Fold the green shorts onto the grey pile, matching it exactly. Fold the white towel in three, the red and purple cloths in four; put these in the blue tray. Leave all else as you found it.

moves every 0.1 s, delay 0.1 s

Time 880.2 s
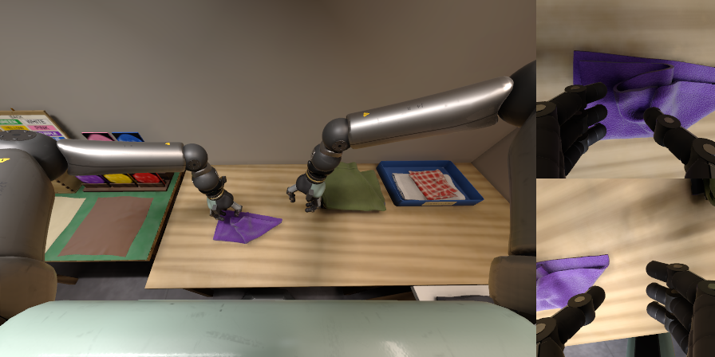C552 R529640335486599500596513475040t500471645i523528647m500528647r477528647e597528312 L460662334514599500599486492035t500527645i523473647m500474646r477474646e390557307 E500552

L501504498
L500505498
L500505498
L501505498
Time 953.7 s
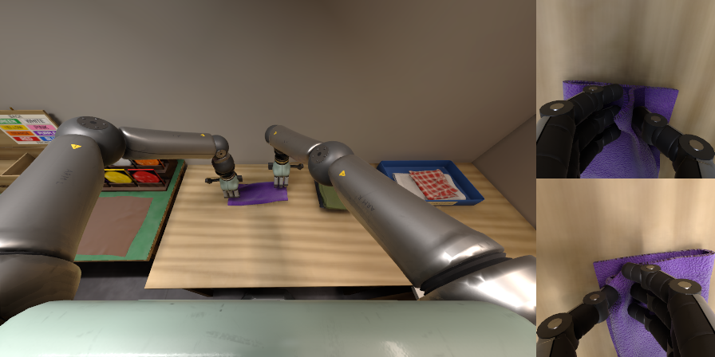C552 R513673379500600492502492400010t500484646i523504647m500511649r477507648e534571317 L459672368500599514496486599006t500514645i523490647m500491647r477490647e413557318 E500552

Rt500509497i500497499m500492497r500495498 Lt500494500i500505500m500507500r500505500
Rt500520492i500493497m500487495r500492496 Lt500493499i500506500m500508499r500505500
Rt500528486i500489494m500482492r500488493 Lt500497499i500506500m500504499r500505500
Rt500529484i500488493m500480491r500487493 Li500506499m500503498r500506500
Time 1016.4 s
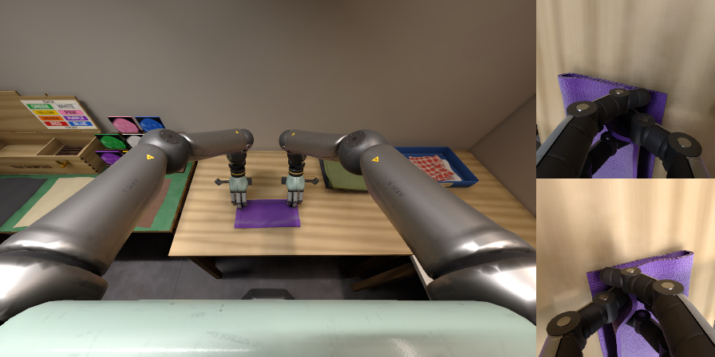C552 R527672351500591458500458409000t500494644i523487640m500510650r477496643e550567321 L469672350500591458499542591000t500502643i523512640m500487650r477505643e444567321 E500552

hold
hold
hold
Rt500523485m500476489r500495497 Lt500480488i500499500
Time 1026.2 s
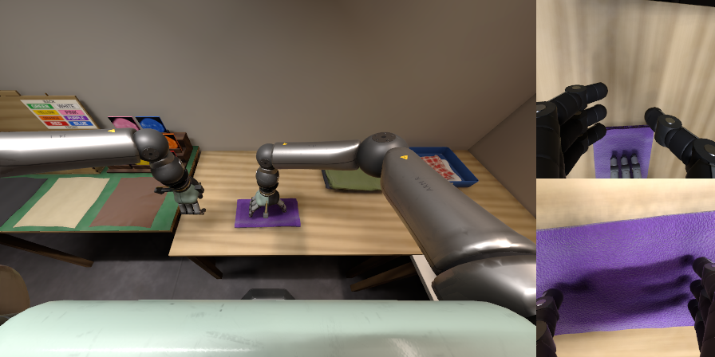C552 R498670342499600500400499499126t500428645i523571647m500571647r477572647e562569321 L434645336500599514500486599037t500528645i523474647m500474646r477474647e375544293 E500552

R501505499
R501505499
R501505499500500501500
R501504499
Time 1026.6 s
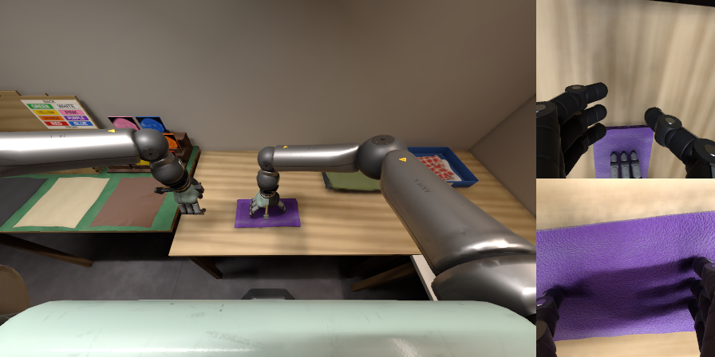C552 R498673342498600500400498499126t500428645i523571647m500571647r477572647e563570321 L434645336500599514500486599037t500528645i523474647m500474646r477474647e375544293 E500552

R502502499
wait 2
Rt500500499
hold
R501500499t500499499
hold
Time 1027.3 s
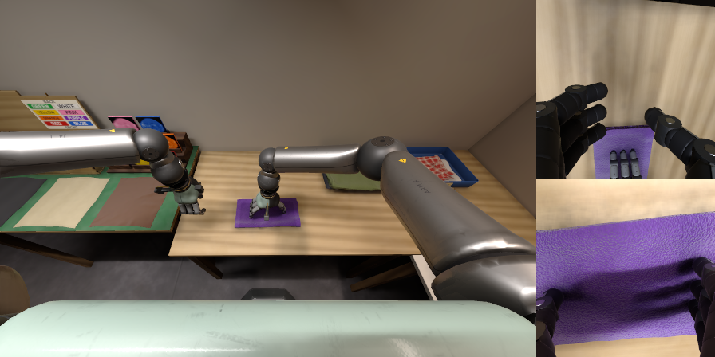C552 R498674342498600500400498499126t500428645i523571647m500571647r477572647e563571321 L434645336500599514500486599037t500528645i523474647m500474646r477474647e375544293 E500552

R501501499
hold
hold
R501500499
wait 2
R502500499500498500500
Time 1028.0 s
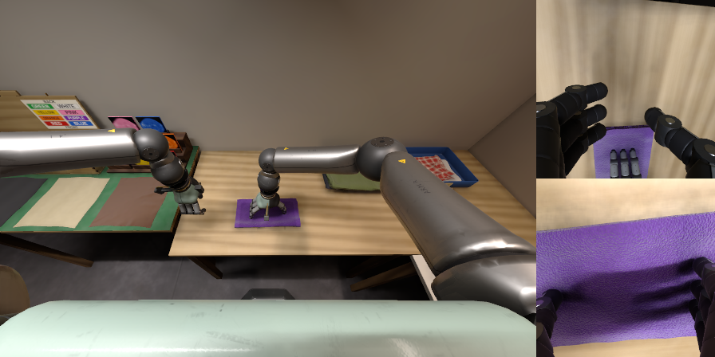C552 R498674342498600500400498499126t500427645i523571647m500571647r477572647e563571321 L434645336500599514500486599037t500528645i523474647m500474646r477474647e375544293 E500552

R503500498500495500500i500500499
R505500498500493500500t500499500r500499499
R506500498500492500500t500499501
R506500498500492500500
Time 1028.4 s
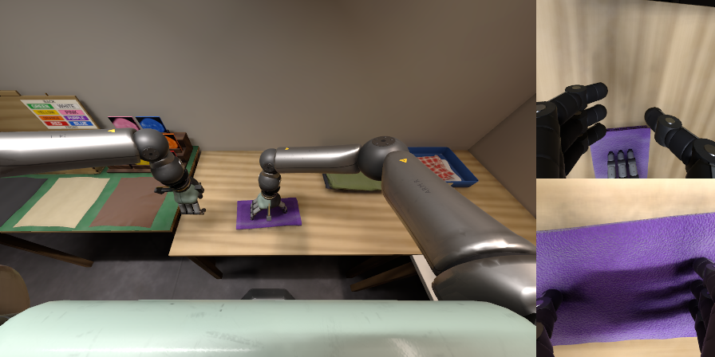C552 R500674342498600500401498489126t500427645i523571646m500571647r477571646e564570321 L434645336500599514500486599037t500528645i523474647m500474646r477474647e375544293 E500552

R505500497500492500500
R505500497500492500500t500501500
R506500498500492501500
R506500498500492501500
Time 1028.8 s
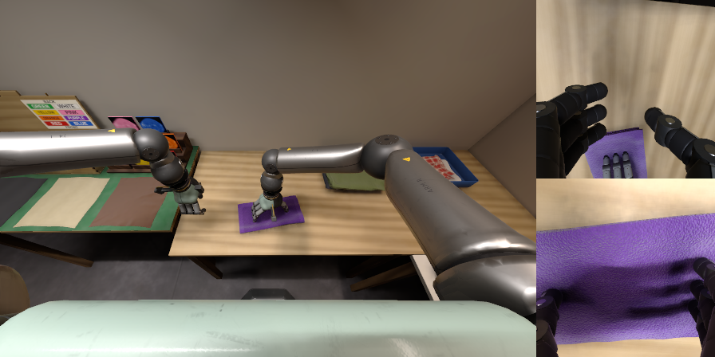C552 R502674341498600500403498478126t500427645i523571646m500571647r477571646e566569321 L434645336500599514500486599037t500528645i523474647m500474646r477474647e375544294 E500552

R506500498500492500500
R505500498500492500500
R505500498500492500500
R505500498500492500500
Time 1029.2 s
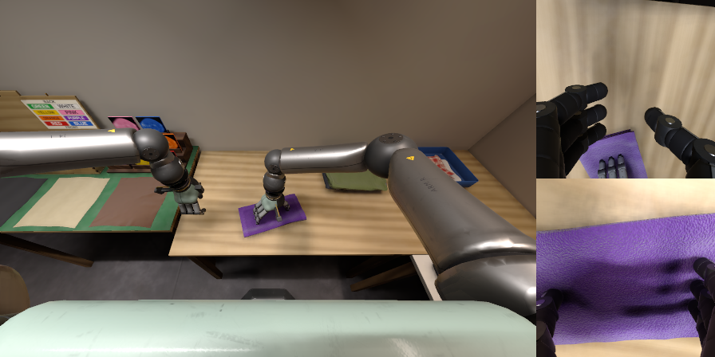C552 R504674341498600500406498466126t500428645i523572646m500571647r477571646e567568321 L434645336500599514500486599037t500528645i523474647m500474646r477474647e375544293 E500552

R505500498500492500500
R506500498500492501500
R506500498500492501500
R506501498500492500500m500500499
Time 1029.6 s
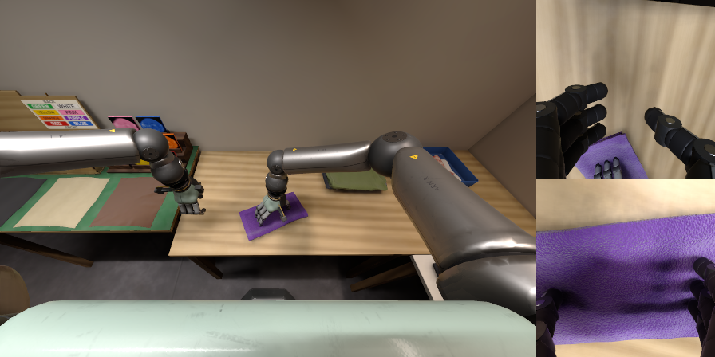C552 R506674340498600499411498455126t500428645i523572646m500571647r477571646e569567321 L434645336500599514500486599037t500528645i523474647m500474646r477474647e375544293 E500552

R505500498500493500500t500499499
R505500498500493500500
R505500498500492500500
R505500498500492500500i500499501m500500501r500500501
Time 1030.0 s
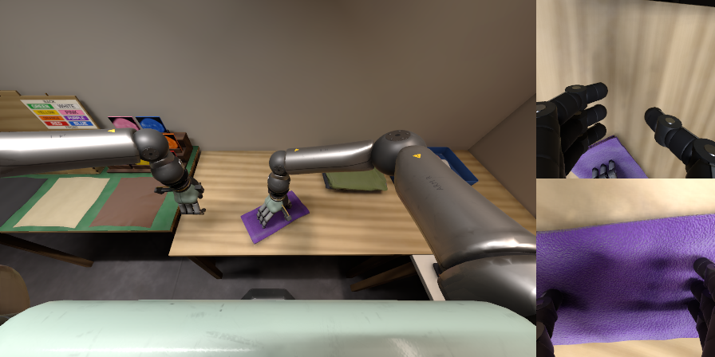C552 R507674340498600499416498446126t500427644i523572646m500571646r477571646e570566321 L434645336500599514500486599037t500528645i523474647m500474646r477474647e375544293 E500552

R505500498500492501500
R505500498500492501500
R506500498500492500500
R505500498500494500500m500499500
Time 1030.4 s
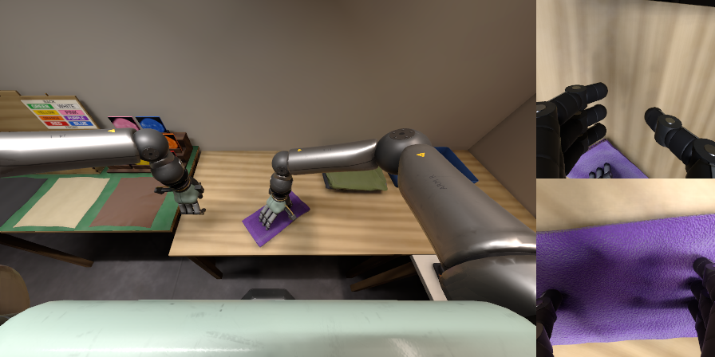C552 R509674339498600499423498436126t500427644i523571647m500572647r477571647e572565321 L434645336500599514500486599037t500528645i523474647m500474646r477474647e375544293 E500552

Rt500500501
hold
hold
R502500498500498500500
R504500498500495500500i500499500
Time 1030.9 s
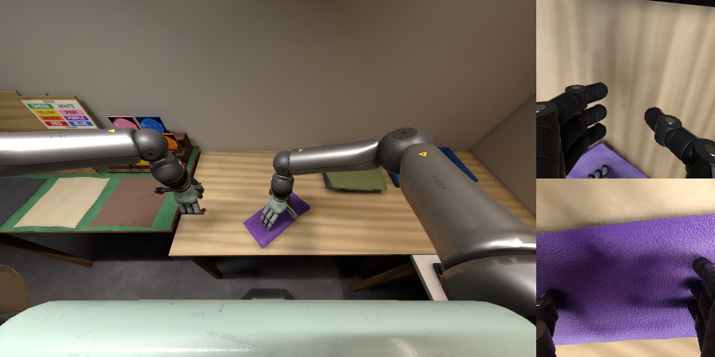C552 R510674339498600499425498434126t500427645i523571647m500571647r477571647e572565321 L434645336500599514500486599037t500528645i523474647m500474646r477474647e375544293 E500552

R505500498500493500500t500501500
R505501498500492500500
R505500497499492500500
R505500497499492500500
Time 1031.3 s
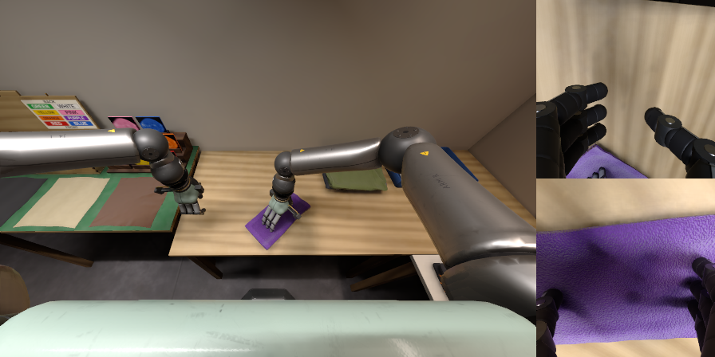C552 R511674338498600499432498427126t500428645i523571647m500571647r477571647e573564321 L434645336500599514500486599037t500528645i523474647m500474646r477474647e375544294 E500552

R505500498500492500500
R505500498500492500500
R505500498500492500500r500499499
R505500498500492500500t500499499i500501500
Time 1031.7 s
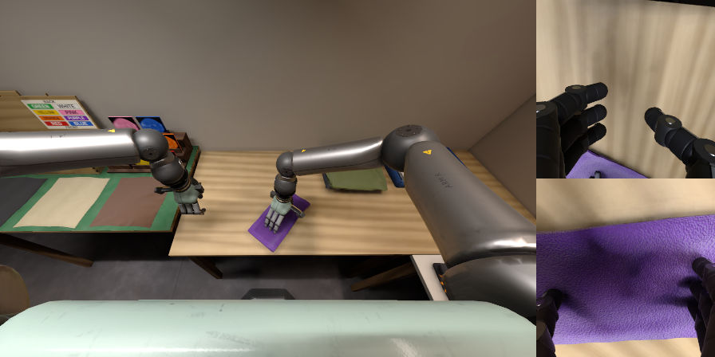C552 R513674338499600498441498419125t500428645i523571647m500571647r477571647e574563321 L434645336500599514500486599037t500528645i523474647m500474646r477474647e375544293 E500552

R505500498500492500500
R505500497500492500500
R505500497500492500500t500499500r500501500
R505500498500492501500i500499500
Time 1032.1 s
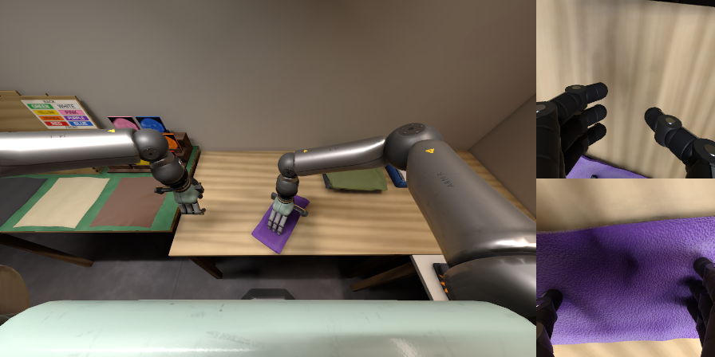C552 R515674337499600498451498413126t500427644i523572647m500571647r477570646e575562321 L434645336500599514500486599037t500528645i523474647m500474646r477474647e375544293 E500552

R505500498500492501500r500501501
R506500498500492500500
R505500497500492500500
R505500497500493500500
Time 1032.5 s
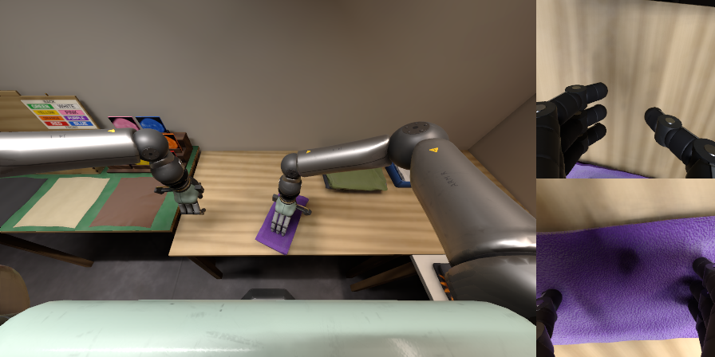C552 R517674336499600498462498408126t500427645i523571647m500571647r477572647e577561321 L434645336500599514500486599037t500528645i523474647m500474646r477474647e375544293 E500552

R505500497500493500500m500501500
R505500498499492500500t500501501
R505501498499492500500r500499500
R505500497500492500500
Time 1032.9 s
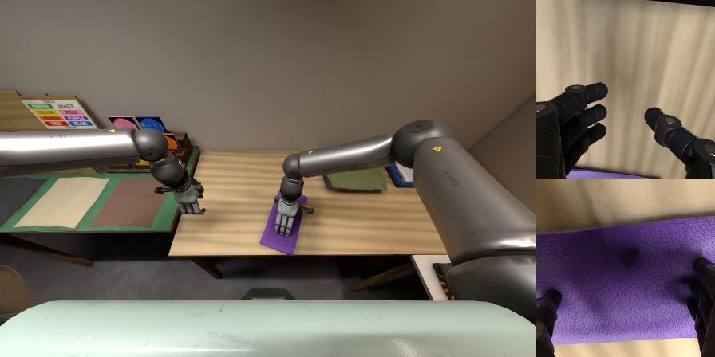C552 R519674336499600498473498404126t500427645i523571647m500572647r477571647e578560321 L434645336500599514500486599037t500528645i523474647m500474646r477474647e375544293 E500552

R505500497500492500500t500501500
R505500497500492500500m500499500r500500499
R505500497500492500500
R505500497500492500500r500501499
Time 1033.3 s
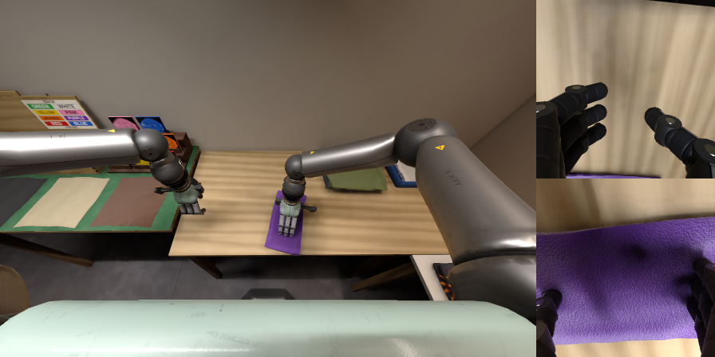C552 R520674335500600498484498401126t500427645i523571647m500571647r477570647e579559321 L434645336500599514500486599037t500528645i523474647m500474646r477474647e375544293 E500552

R505500497499492500500
R505500497499492500500t500502501r500501500
R504500497500494500500
R503500495500496500500
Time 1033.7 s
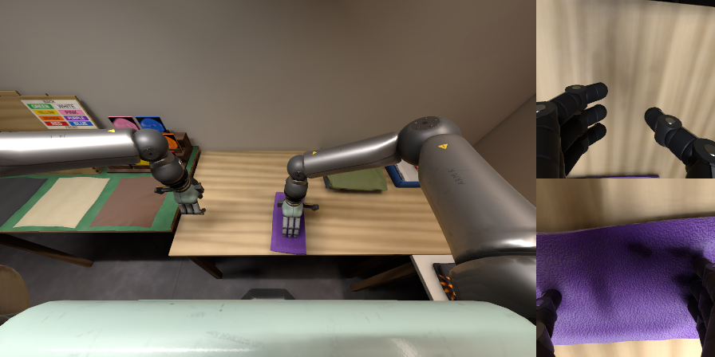C552 R522674334500600498496498400126t500426645i523571647m500571647r477571646e580558321 L434645336500599514500486599037t500528645i523474647m500474646r477474647e375544293 E500552

R503500494500497500500
R503500493
R503501493500498500500
R503500494t500503500
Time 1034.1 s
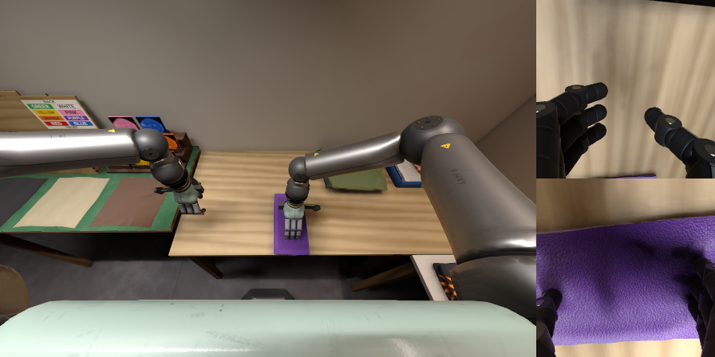C552 R523674332500600498499498400126t500427645i523571647m500571647r477571646e581558320 L434645336500599514500486599037t500528645i523474647m500474646r477474647e375544293 E500552

R502500493499499500500
R501500492r500500501
R500500492
R500500492
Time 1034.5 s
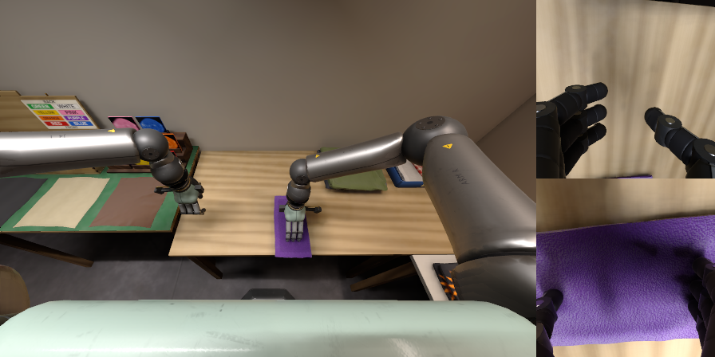C552 R524674329501600498501498400125t500428644i523571647m500571647r477571647e581558320 L434645336500599514500486599037t500528645i523474647m500474646r477474647e375544293 E500552

R501500492t500501501
R501500492
R501500492r500500499
R501500492
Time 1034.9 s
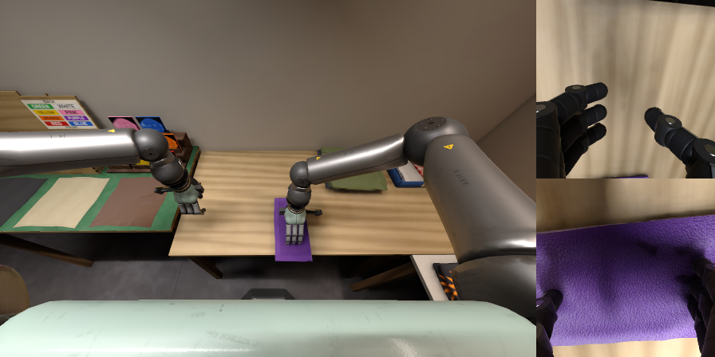C552 R524674326501600498501498400126t500427645i523571647m500571647r477571647e582558320 L434645336500599514500486599037t500528645i523474647m500474646r477474647e375544293 E500552

R501500493t500502501
hold
hold
hold
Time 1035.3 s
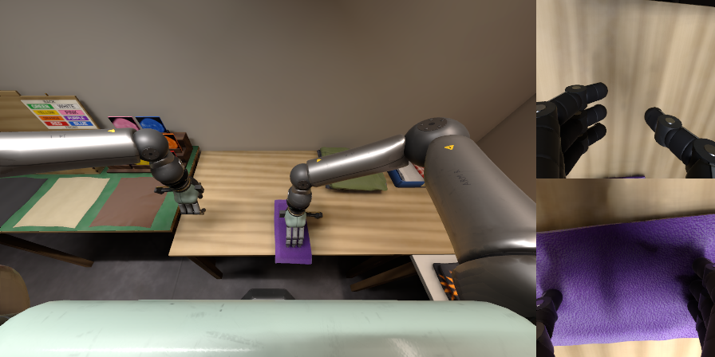C552 R524674324501600498501498400126t500427645i523571647m500571647r477571646e582558320 L434645336500599514500486599037t500528645i523474647m500474646r477474647e375544293 E500552

R500494499502500500500t500502501
R500489498504500501500
R500487499505500501500t500501501
R500487500505500501500t500499500
R500487501507500500500
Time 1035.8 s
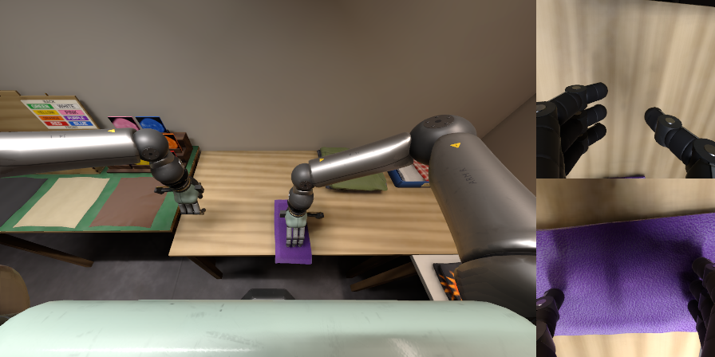C552 R523670324500600503501503400124t500429646i523571647m500571647r477571646e584555319 L434645336500599514500486599037t500528645i523474647m500474646r477474647e375544293 E500552

R500488501509500500500t500499499 L500499499
R500488502510500500500
R501488502510500500500
R501488502510500500500
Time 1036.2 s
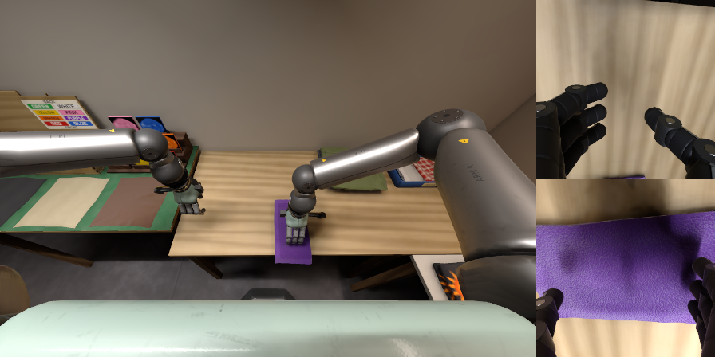C552 R523665326500599517501517401125t500428645i523571647m500571647r477571646e585552319 L433645336500599514500486599037t500528645i523474647m500474646r477474647e375544293 E500552

R501489501509500500500
R500493501506500500500
hold
hold
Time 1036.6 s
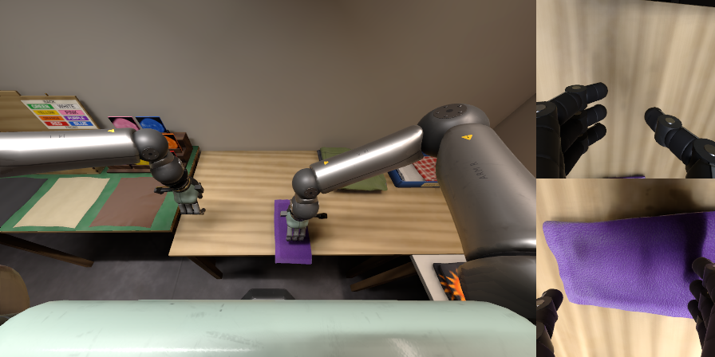C552 R523661327500596527501527404126t500427645i523571647m500571647r477571646e584551320 L433645336500599514500486599037t500528645i523474647m500474646r477474647e375544293 E500552

hold
hold
hold
R501500499
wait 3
B496500500
B485500500
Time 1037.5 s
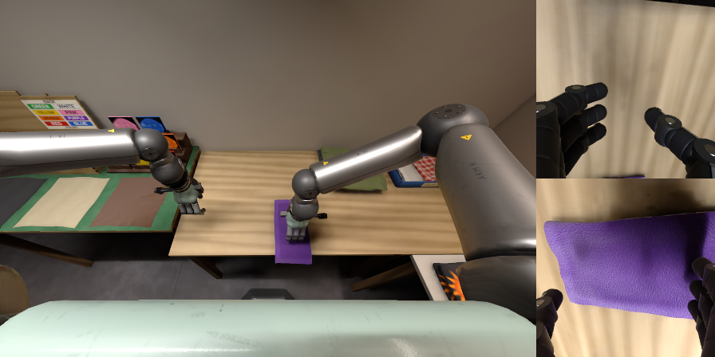C552 R523661327500596527501527404126t500427645i523571647m500571647r477571646e584551319 L433645336500599514500486599037t500528645i523474647m500474646r477474647e375544293 E500552

B470500500
B456499500
B447499500
B444499501
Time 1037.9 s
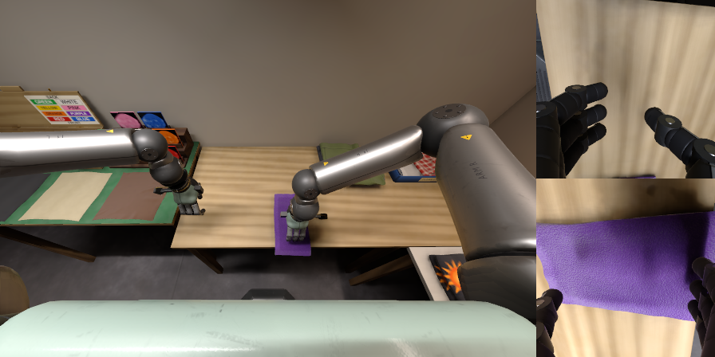C552 R524661325500596527501527404126t500427645i523571647m500571647r477571646e584551315 L433645335500599514500486599037t500528645i523474647m500474646r477474647e375544288 E500552

R501500500 B445500501
B454500500
B465500500
B480500500
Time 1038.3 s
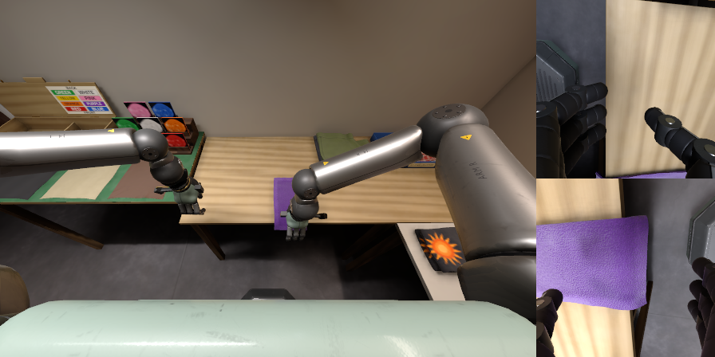C552 R523661328500596528501528404126t500427645i523571647m500571647r477571646e584552320 L433644337500599514500486599037t500528645i523474647m500474646r477474647e375544294 E500552

hold
hold
hold
hold
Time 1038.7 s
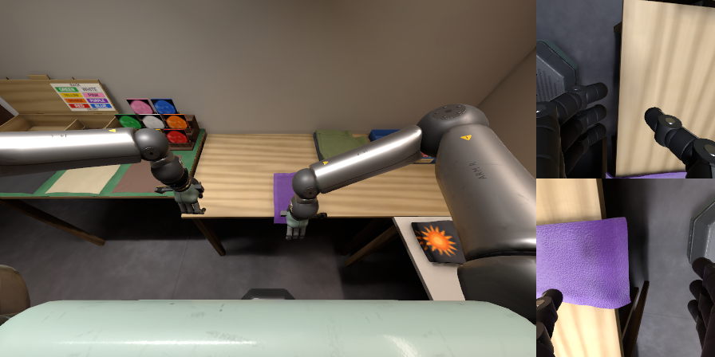C552 R523662327500596527501527404126t500427645i523571647m500571647r477571646e584551320 L433645337500599514500486599037t500528645i523474647m500474646r477474647e375544294 E500552

hold
hold
hold
hold
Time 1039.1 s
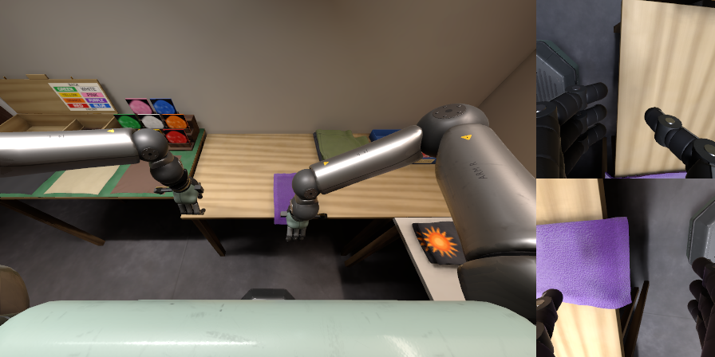C552 R523661327500596527501527404126t500427645i523571647m500571647r477571646e584551320 L433644336500599514500486599037t500528645i523474647m500474646r477474647e375544294 E500552

hold
hold
R501502499507500500500t500504500i500497500m500497500r500496500
R501505499514500500500t500507500i500493500m500493500r500492500
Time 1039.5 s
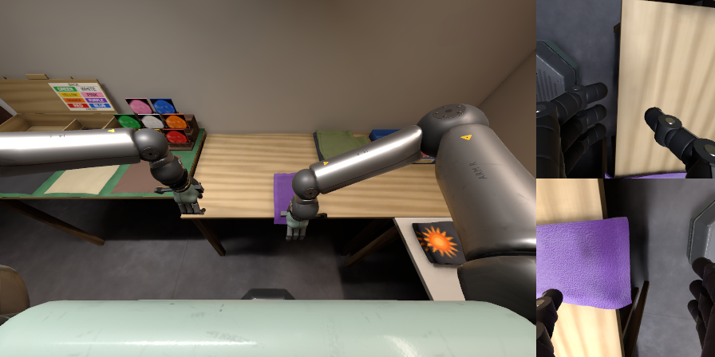C552 R523661327500596528501528404125t500428645i523571647m500571647r477571646e583552320 L433645336500599514500486599037t500528645i523474647m500474646r477474647e375544293 E500552

R501506498516500500500t500510500i500490500m500491500r500490500
R500506499516500500500t500511500i500490500m500490500r500489500
R500507500516501500500i500490500m500490500r500489500
R501507499516501500500t500507500i500489500m500489500r500489500
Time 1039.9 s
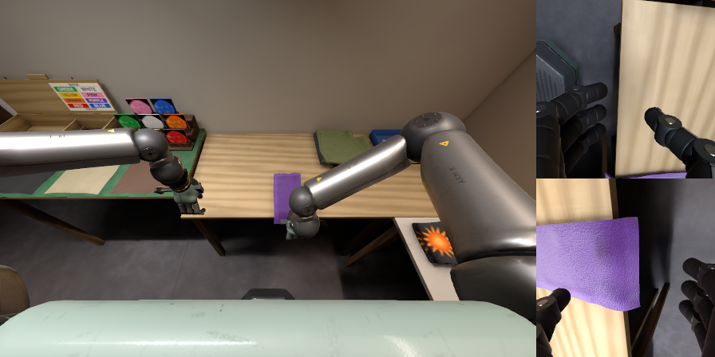C552 R524664328500587550500550413104t500438645i523559647m500560647r477559646e576559321 L433645336500599514500486599037t500528645i523474647m500474646r477474647e375544293 E500552

R501507499516500500500t500506500i500488500m500489500r500489500e467525500
R499507498515500500500t500506500i500488500m500489500r500489500e451522500
R497507495512500500500t500507500i500489500m500489500r500488501e425506500
R499502500510500500500t500508500i500489500m500488500r500489501e416487498
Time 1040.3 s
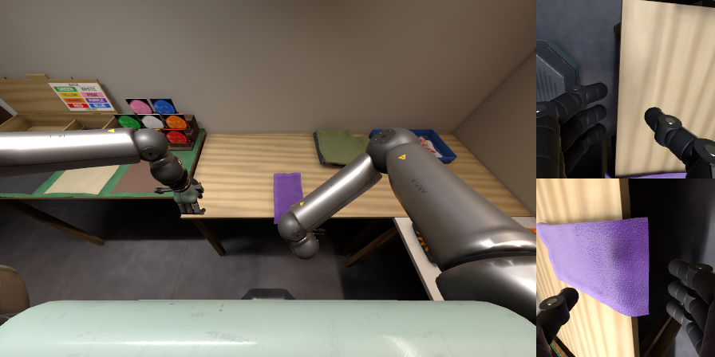C552 R523668327500574567500567426084t500445645i523546647m500547647r477546646e554567322 L433645336500599514500486599037t500528645i523474647m500474646r477474647e375544293 E500552

R501498505507500500500t500509500i500495500m500495500r500495500e445486495
Rt500510500i500495500m500495500r500496500
Rt500510500m500497500
R503500499t500510500r500498500
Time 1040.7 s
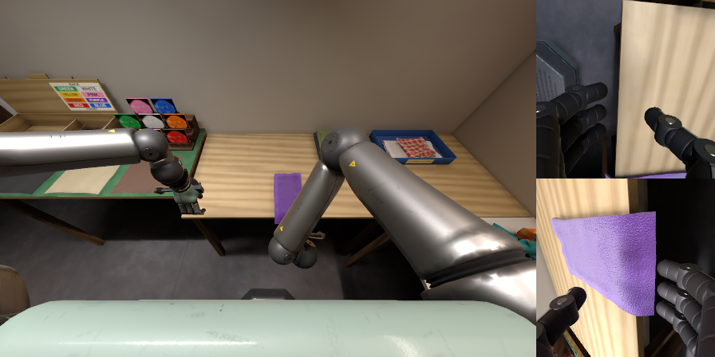C552 R524668329499569573500573431067t500454645i523538647m500539647r477538647e541564321 L434645337501599514500486599037t500528645i523474647m500474646r477474647e376544294 E500552

Rt500505499i500495499m500495499r500495499
Rt500500499i500499500m500499500r500499500
Rt500502500
Rt500502500
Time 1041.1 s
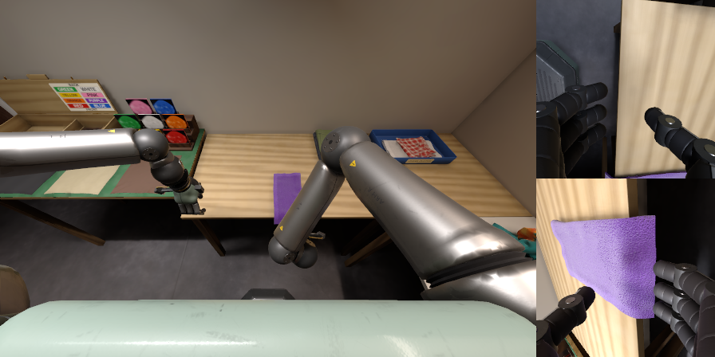C552 R523668329499569573500573431058t500460645i523535646m500535646r477535647e540564321 L433645336500599514500486599037t500528645i523474647m500474646r477474647e375544293 E500552

R501499498
hold
hold
hold
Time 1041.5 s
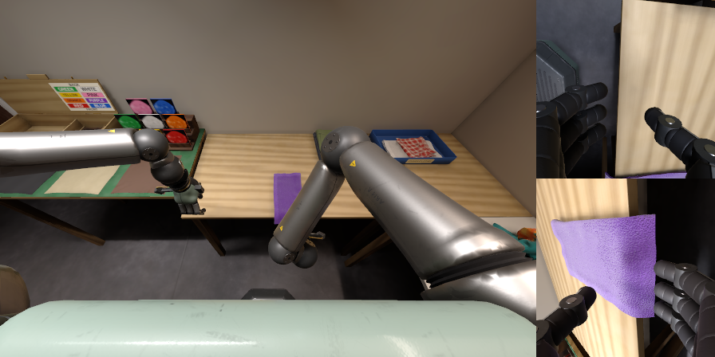C552 R523668329500569573500573431056t500462645i523536647m500536647r477536647e540564321 L434645336500599514500486599037t500528645i523474647m500474646r477474647e375544294 E500552

Rt500499500i500502500m500502500r500502500
R501501499
R501504500
R501505500
R501504500
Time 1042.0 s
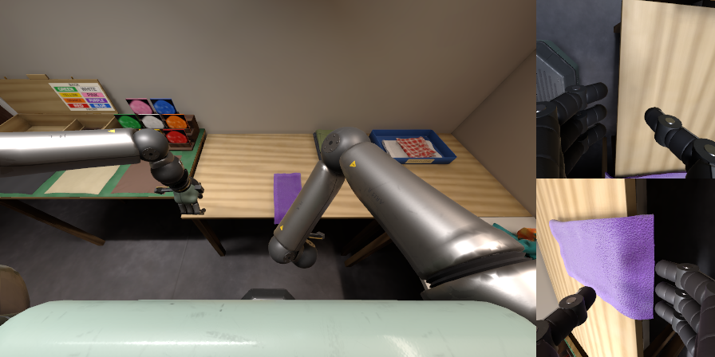C552 R523670329500569573500573431058t500461645i523537647m500537647r477537647e541565320 L434645336500599514500486599037t500528645i523474647m500474646r477474647e375544294 E500552

R501504500e506502501
R501505500e507503501
R501505500499500500500e506501500
R501504500e506499500
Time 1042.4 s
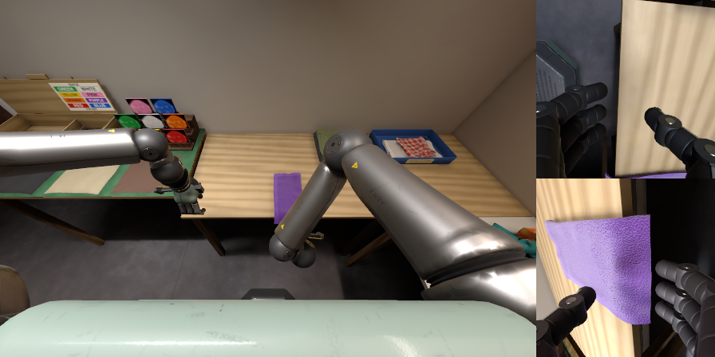C552 R523672330500569572500572431059t500461645i523537647m500537647r477537647e543565321 L434644336500599514500486599037t500528645i523474647m500474646r477474647e375544293 E500552

R501504500e505500499
R500504500e504501499
R501505499e505502500
R501505500e505502499
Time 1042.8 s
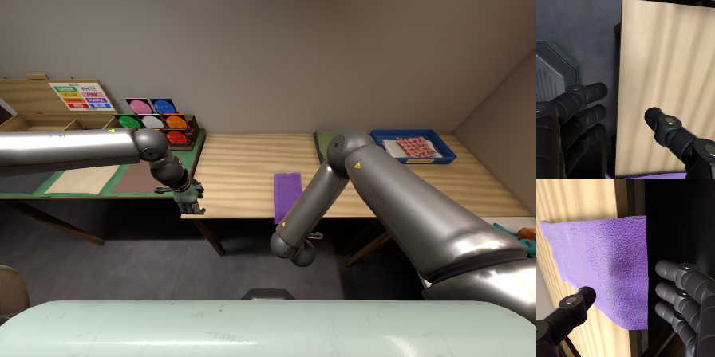C552 R523674330500569572500572431059t500461645i523537647m500537647r477537647e545567321 L434645336500599514500486599037t500528645i523474647m500474646r477474647e375544293 E500552

R501505500e505502500
R501504500e505502499
R500504500e504501500
R500504501e503500499
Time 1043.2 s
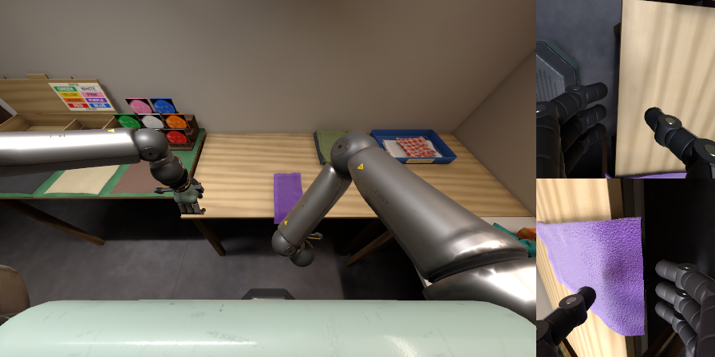C552 R523677331500569572500572431059t500461645i523537647m500537647r477537647e547568321 L434645336500599514500486599037t500528645i523474647m500474646r477474647e375544293 E500552

R501505501e504500500
R501504501e505500500
R501503502e505499500
R500501503500500500500e503497501
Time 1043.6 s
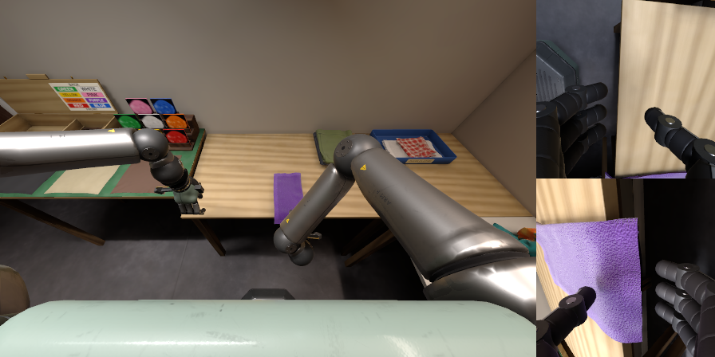C552 R523679332500569572500572431059t500461645i523537647m500537647r477537647e550569321 L433645336500599514500486599037t500528645i523474647m500474646r477474647e375544293 E500552

R501500504e502495501
R501500504e503495501
R501500504e505495502
R500499504e503495501
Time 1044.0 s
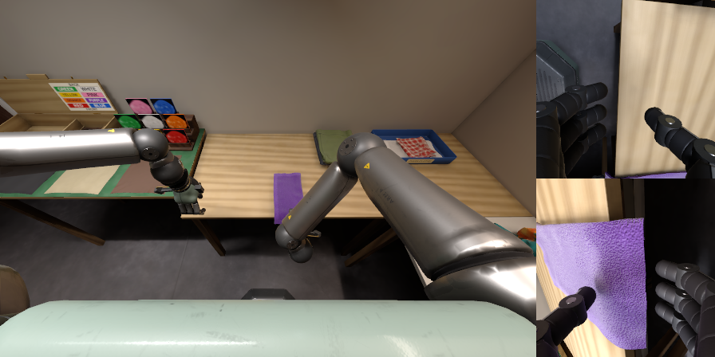C552 R524679335500569572500572431059t500461645i523537647m500537647r477537647e552568321 L434645336500599514500486599037t500528645i523474647m500474646r477474647e375544293 E500552

R500498505e502494501
R501497504e502494501
R501498504e502494501
R501498504e502494501
